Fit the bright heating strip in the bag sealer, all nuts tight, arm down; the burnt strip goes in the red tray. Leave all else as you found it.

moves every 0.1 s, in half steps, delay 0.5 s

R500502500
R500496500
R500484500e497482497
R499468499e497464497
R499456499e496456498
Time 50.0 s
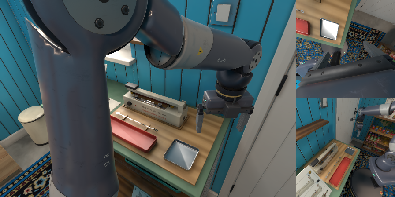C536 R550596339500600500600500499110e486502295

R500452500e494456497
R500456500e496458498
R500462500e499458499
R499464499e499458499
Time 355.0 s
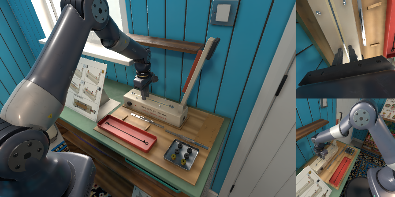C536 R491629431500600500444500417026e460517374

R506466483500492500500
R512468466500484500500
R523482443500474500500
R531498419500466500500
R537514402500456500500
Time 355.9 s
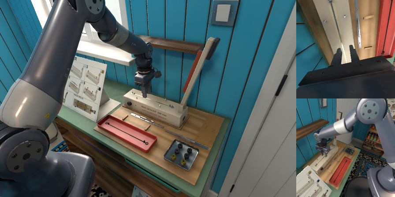C536 R495622421500600500457500410027e461508365

R542528392499436499500
R542528395499438499500
R542528392499438499500
R542528392499440499500
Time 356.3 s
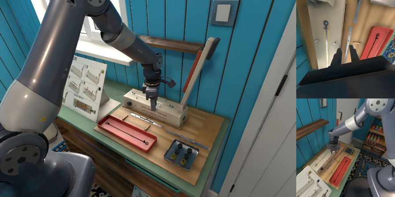C536 R504626398499600501496501400027e468504355

R542528392497444500500
R537526399497452500500
R534524411499460499500
R528518430500470500500
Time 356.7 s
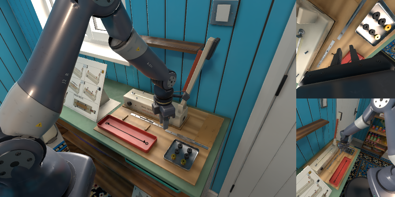C536 R514632374500600501542501409027e477504345

R519514453500480500500
R509508478
R502502493499498499500
R500500500
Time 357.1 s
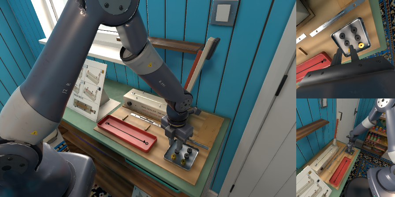C536 R523638351499600500574501433027e485507334

hold
hold
hold
R499502501
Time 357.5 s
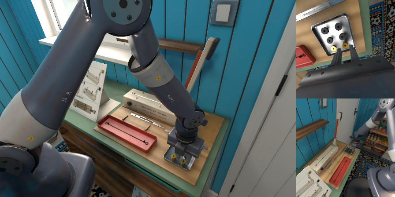C536 R526640343499600501582501442027e488508330

R497502503
hold
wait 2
R500510500500498500500
R501520499500496500500
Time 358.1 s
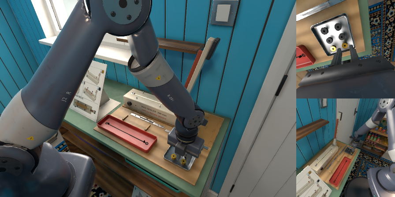C536 R526640343500600500582500442027e488508330

R501524499
R499520499
R497510500
hold
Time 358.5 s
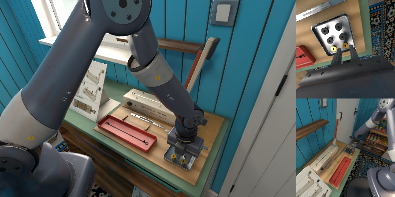C536 R526641343500600500582500443027e488508330

hold
R499502499500500500489
hold
hold
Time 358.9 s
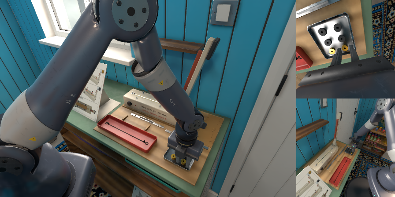C536 R527644343500600500583500444027e490511331

R499502501
R499492501
R499476501
R499458501500502500500
R497442506500508500500
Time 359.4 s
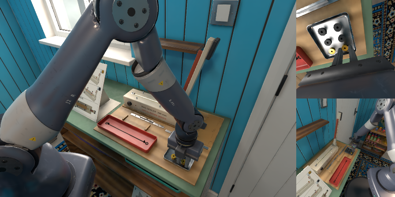C536 R526644343500600500583500444019e490511331

R495434515500514500500
R493434528500516500500
R493442542500518500500
R491454555500518500500
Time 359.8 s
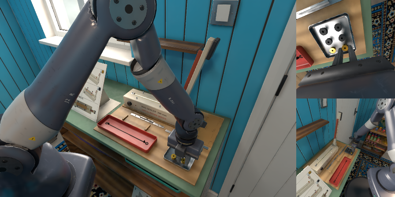C536 R526641343500600500583500444019e487507330

R486466567500520500500
R483478579500524500500
R483486593501528501500
R479494604501530501500
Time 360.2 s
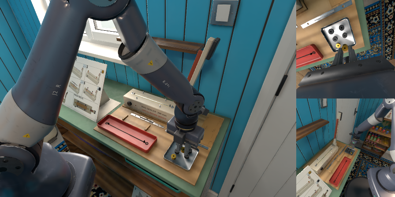C536 R525626348500600500576500435019e478499330

R481496611500532500500
R481496614501534499500
R488494613503532500500
R496496605501528501500
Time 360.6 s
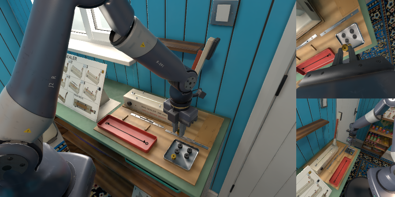C536 R523619364500600499564500423019e473498338

R507502587500522500500
R518510566501518499500
R520522542503512500500
R513534520503510500500
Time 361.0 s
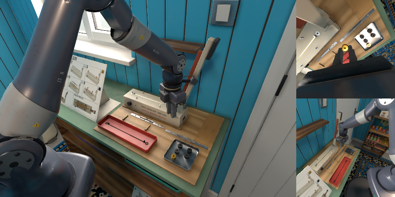C536 R519617389500600500543500410019e471503350

R507532507
R503516503
hold
hold
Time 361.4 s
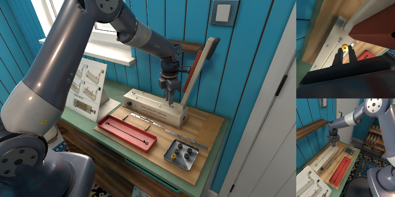C536 R521618406500600500528500404019e473511359

hold
hold
R499500496
hold
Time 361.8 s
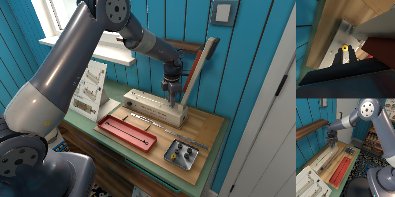C536 R523623408500600500525501403019e475514360

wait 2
R499504499500502500500
R499508499
R499510499
R499510499
R499510499
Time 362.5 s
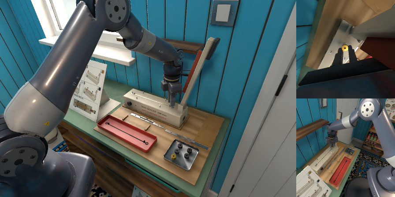C536 R522623408500600500525501403019e475514360

R499510499
R499508499
hold
hold
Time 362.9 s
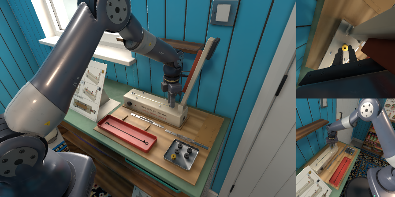C536 R522625408500600500524500403019e475515361

R499504501500538500500
R499502501500578500500
R500502503500600500500
R501502504500610500500
R503502503500616500500
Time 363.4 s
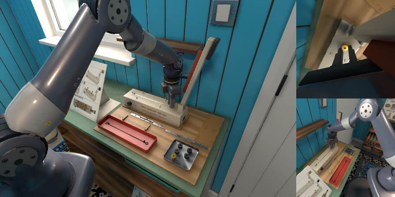C536 R522626408500600500524501403019e476515361

R503502503500616500500
R504502502500616500500
R504502499500606500500
R501502499500566500500
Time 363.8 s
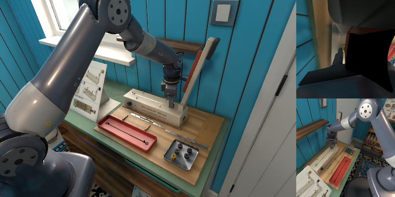C536 R522626409500600500465500406019e476516362

R500502497500522500500
R499502499500504500500
hold
hold
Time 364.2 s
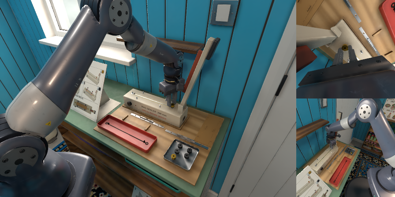C536 R523626410500600500405500467019e476517362

R497502497500462500510
R496502496500422500505
R496500496500400500500
R495500494500388500500
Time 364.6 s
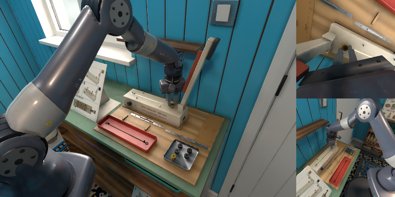C536 R524626410500600500401500486019e476517362

R495500494500384500500
R497500494500384500500
R497502494500384500500
R499502493500392500500
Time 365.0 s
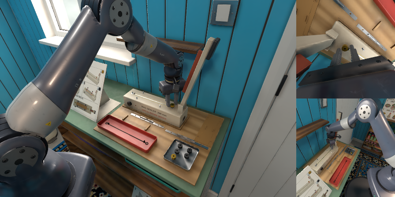C536 R523626410500600500413500450025e476516362

R499502496500432500500
hold
R499500499
hold
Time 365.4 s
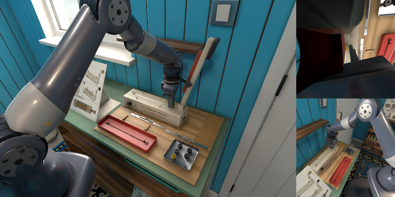C536 R523626409500600500484500401024e476516361

R499502499500506500492
R500502500500538500500
R499502501500574500500
R500502503500598500500
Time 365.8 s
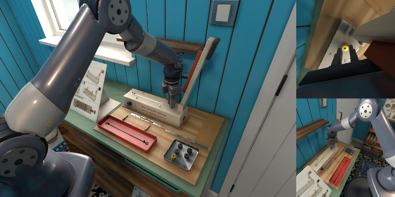C536 R522626408500600500524500403024e476515361

R501502504500610500496
R503502503500618500500
R503502503500616500500
R504502502500616500500
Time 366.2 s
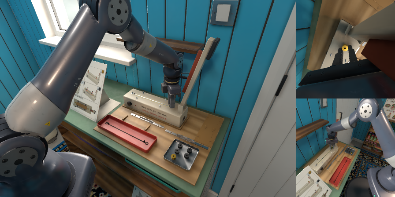C536 R522626408500600500504500400019e476516361

R506502500500608500500
R501500499500568500500
R500500497
hold
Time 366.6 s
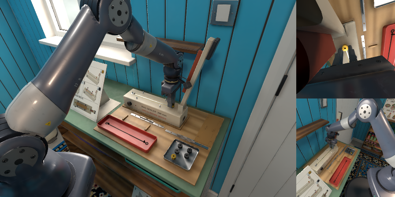C536 R523626409500600500428500431019e476516362

hold
R497500497500462500510
R496500496500422500505
R495500494500398500500
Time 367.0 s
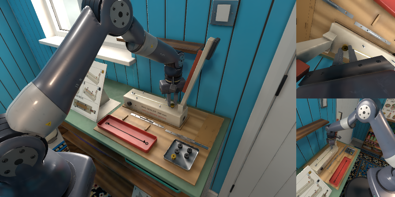C536 R524626410500600500401500486019e476517362

R493502496500390500500
R496502496501386499500
R497500494501386499500
R499500493500384500500
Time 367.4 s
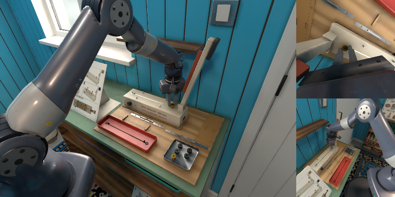C536 R523626410500600500406500467023e476517362

R499502493500390500500
R499502496500432500500
R497500497500476500500
hold
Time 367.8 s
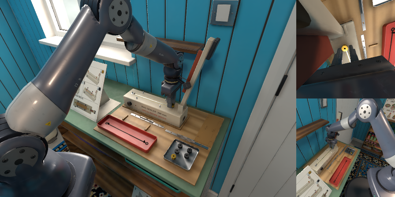C536 R523626409500600500462500408024e476516361

R499502499
hold
hold
R500500500500540500492
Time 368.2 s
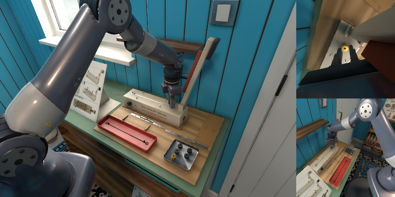C536 R523626408500600500524500403024e476515361

R500500503500580500500
R500502503499600499500
R501502504500610500500
R503502503500616500496
R503502503500616500500
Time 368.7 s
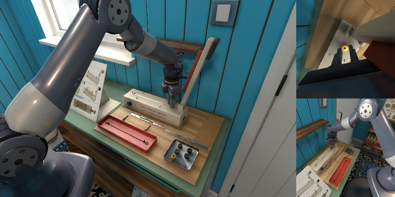C536 R522626408500600500521500402023e476515361

R504502502500616500500
R506502500500608500500
R503502500500566500500
hold
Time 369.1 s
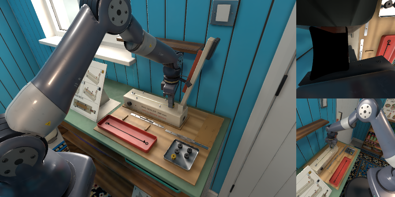C536 R523626409500600500445500416019e476516362

R499500499501504499500
hold
hold
R497502497499462499510
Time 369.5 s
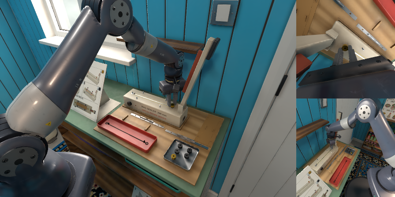C536 R524626410499600500402499482019e476517362

R496502496499420499505
R494500497500400500500
R494500497500390500500
R495500494500384500500
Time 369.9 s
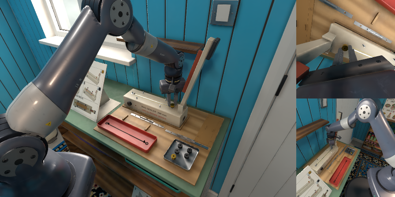C536 R524626410500600500401500487019e476517362

R496500493500384500500
R499502493500384500500
R499502493500394500500
R499502496500434500500
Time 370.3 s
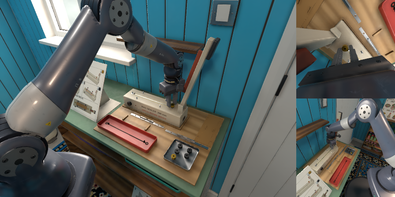C536 R523626409500600500426500433024e476516362

R500500497500476500500
hold
hold
R497502500500540500492
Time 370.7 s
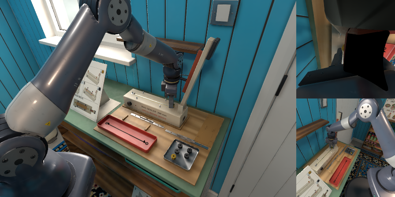C536 R523626408500600500505500400024e476515361

R497502503500580500500
R500502503500600500500
R501502504500612500500
R503502503500614500500
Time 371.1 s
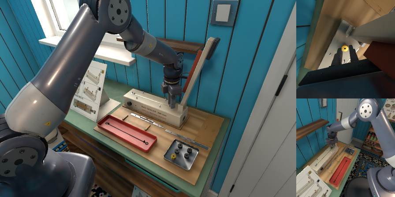C536 R523626408500600500525500403024e476515361

R503502503500616500500
R504502502500618500500
R506502500500608500500
R503502500500566500500
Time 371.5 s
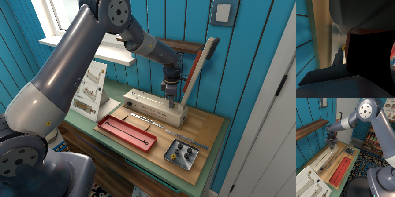C536 R523626409500600500465500406018e476516362

R501500499501524499500
hold
hold
R497502497500462500506
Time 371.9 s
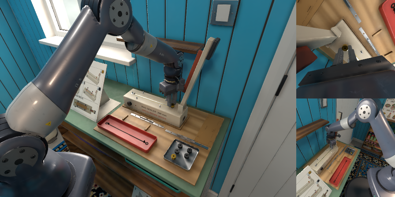C536 R523626410500600500406500467018e476517362

R496502496500422500500
R496500496500398500500
R494500497500388500500
R495500494500386500500
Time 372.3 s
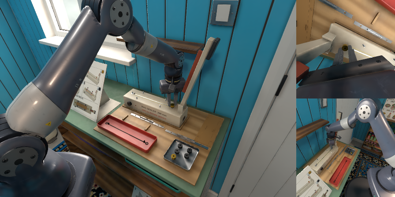C536 R524626410500600500401500487018e476517362

R496502493500384500500
R497502494501384499500
R497502494500392500500
R497500494500434500500
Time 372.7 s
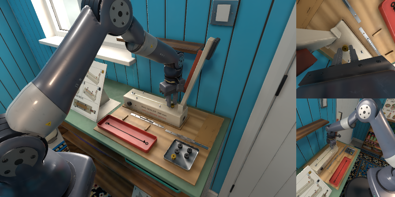C536 R523626409500600500426500433024e476516362

R500500497500476500500
hold
R499502499
R499502499500508500492
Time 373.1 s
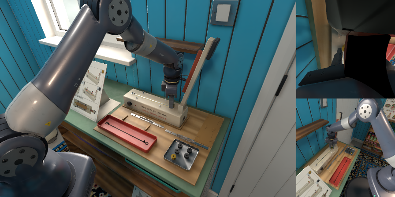C536 R523626408500600500504500400024e476516361

R499502501500540500500
R499502501500574500500
R500502503500596500500
R500502503500612500500
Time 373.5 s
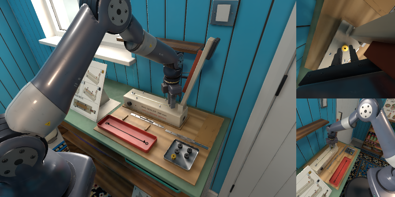C536 R523626408500600500524500403024e476516361

R503502503500618500500
R503502503500616500500
R504502502500616500500
R504502502500608500500
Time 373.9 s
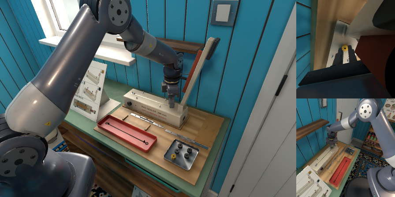C536 R523626409500600500486500401018e476516362

R503502500500566500500
R501500499501524499500
hold
hold
